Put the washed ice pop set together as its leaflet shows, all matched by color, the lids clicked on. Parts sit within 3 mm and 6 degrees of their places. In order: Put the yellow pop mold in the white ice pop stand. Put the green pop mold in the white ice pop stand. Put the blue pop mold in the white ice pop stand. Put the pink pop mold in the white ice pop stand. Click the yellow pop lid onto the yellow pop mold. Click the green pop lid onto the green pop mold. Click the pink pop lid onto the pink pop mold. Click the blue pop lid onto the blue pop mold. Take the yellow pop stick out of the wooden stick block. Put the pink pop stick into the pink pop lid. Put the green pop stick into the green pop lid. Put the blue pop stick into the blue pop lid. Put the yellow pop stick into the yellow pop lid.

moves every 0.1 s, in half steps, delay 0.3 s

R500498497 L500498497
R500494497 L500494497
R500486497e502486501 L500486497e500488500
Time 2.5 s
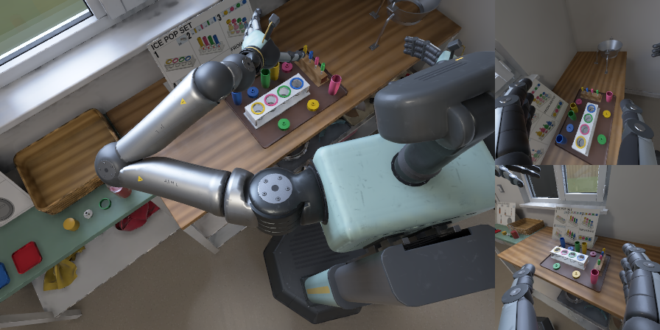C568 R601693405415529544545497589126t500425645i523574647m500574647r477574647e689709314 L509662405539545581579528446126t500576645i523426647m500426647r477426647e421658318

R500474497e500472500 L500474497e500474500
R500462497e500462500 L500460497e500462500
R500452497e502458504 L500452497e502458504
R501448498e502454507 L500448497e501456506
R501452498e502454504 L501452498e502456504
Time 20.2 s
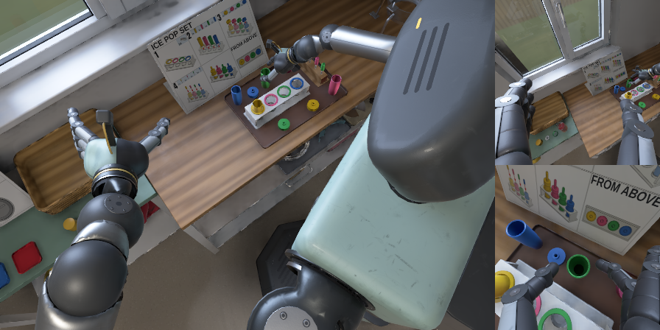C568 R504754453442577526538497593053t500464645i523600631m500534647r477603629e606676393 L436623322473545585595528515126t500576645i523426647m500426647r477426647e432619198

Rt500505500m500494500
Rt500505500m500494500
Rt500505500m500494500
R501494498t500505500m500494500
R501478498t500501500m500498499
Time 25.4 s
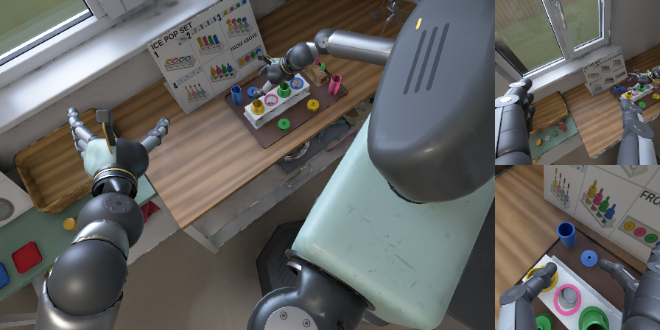C568 R491747435440577519527498596062t500459645i523602630m500539647r477602629e601679391 L436623322473545585595528515126t500576645i523426647m500426647r477426647e432619198

R477496497
R494496498
R503498500
hold
hold
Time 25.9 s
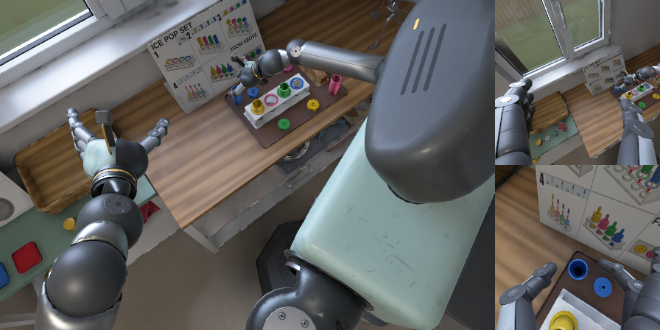C568 R475746435442577526538497592062t500459645i523602629m500539647r477602630e590684389 L436623322473545585595528515126t500576645i523426647m500426647r477426647e432619198

hold
R504512498t500503500m500497500
R507526498t500505500m500495500
R507538495e495504496
R505542497t500505500m500495500
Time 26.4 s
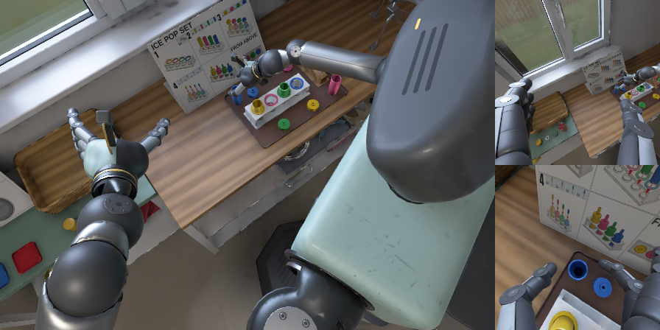C568 R475747435442577526538497592062t500460645i523602629m500539647r477602630e590684389 L436623322473545585595528515126t500576645i523426647m500426647r477426647e432619198

R503536500t500505500m500495500
R501524498t500505500m500495500
Rt500505500m500495500
R503502497t500505500m500495500
Rt500505500m500495500
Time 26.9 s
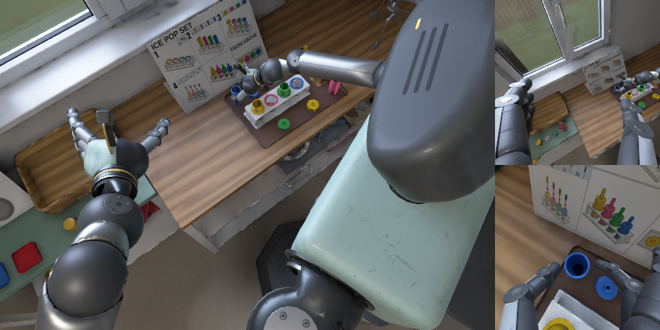C568 R476756435442577526538497593048t500466645i523602629m500532647r477602630e589686387 L436623322473545585595528515126t500576645i523426647m500426647r477426647e432619198

R501498498t500505500m500495500
Rt500505500m500495500
R503494500t500505500m500495500
R503480500t500501500m500499500
R509464502t500505499i500498502m500491498r500499501
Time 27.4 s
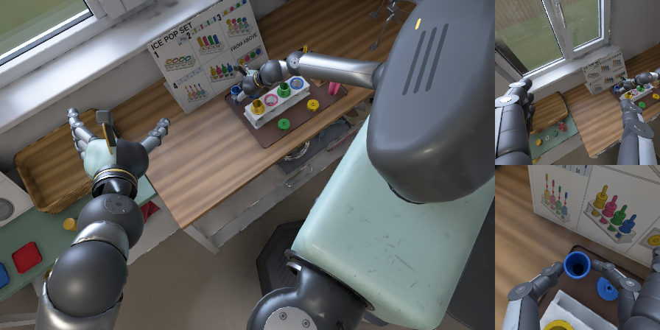C568 R476757434442577526538497593035t500472645i523602629m500525647r477602630e589686387 L436623322473545585595528515126t500576645i523426647m500426647r477426647e432619198

R529460508500498500500t500509497i500495504m500484494r500496503
R553462515500494500500t500513496i500494505m500479493r500493506
R578464522500492500500i500494505m500481493r500493505e563460523
R594466527500492500500t500514496i500494505m500481494r500494505e575448525
R600466530500492500500i500493505r500494505
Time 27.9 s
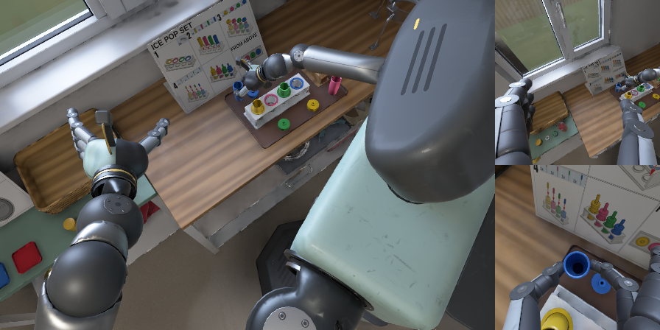C568 R482749436442577526536496593032t500474645i523599632m500523646r477599632e596683389 L436623322473545585595528515126t500576645i523426647m500426647r477426647e432619198

R602466529500490500500i500493505r500493504
R601464531500490500500i500493504
R597466527500492500500i500493504m500480493r500495503
R588470525500492500500i500493504r500493504
R572480520499492502500i500493504r500493504
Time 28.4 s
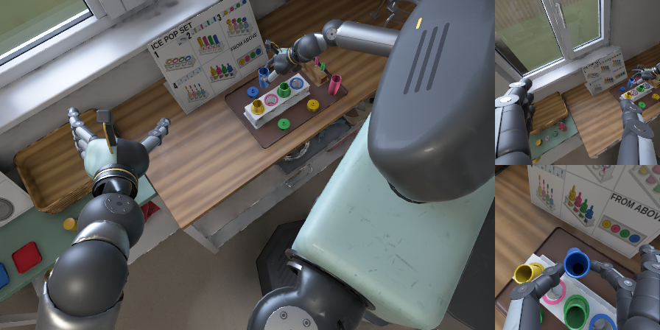C568 R508740444440577521528496596031t500474645i523590639m500523646r477588640e617666394 L436623322473545585595528515126t500576645i523426647m500426647r477426647e432619198

R548498514500494500500i500493504
R522514505500496500500
R507512501r500497501
R503504500500498500500
Ri500499500r500497501
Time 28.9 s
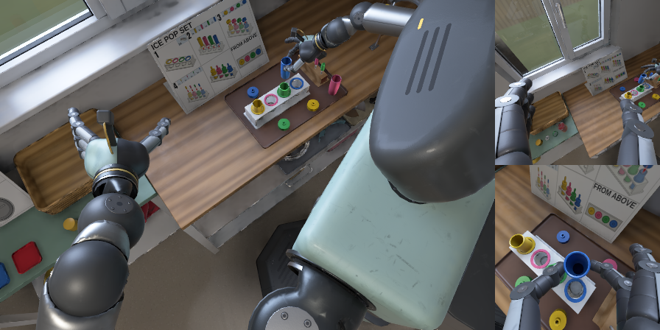C568 R524737449438577517522497597031t500474645i523580644m500523646r477581644e626657394 L436623322473545585595528515126t500576645i523426647m500426647r477426647e432619198

hold
hold
hold
R517498488
R533500478
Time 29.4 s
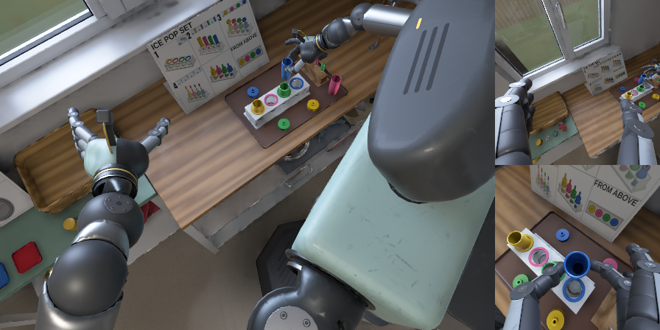C568 R524738449438577516521497598031t500474645i523578645m500523646r477578645e626657395 L436623322473545585595528515126t500576645i523426647m500426647r477426647e432619198

R546506473
R546514473e529490477
R532534480
R513552490
R503554497
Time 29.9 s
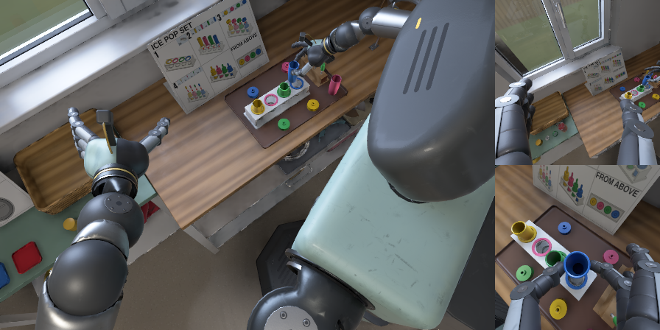C568 R533740444438577516521497598031t500474645i523578645m500523646r477578645e633654390 L436623322473545585595528515126t500576645i523426647m500426647r477426647e432619198

R500550497
R500536497
R501524496
R503510497
R503502497
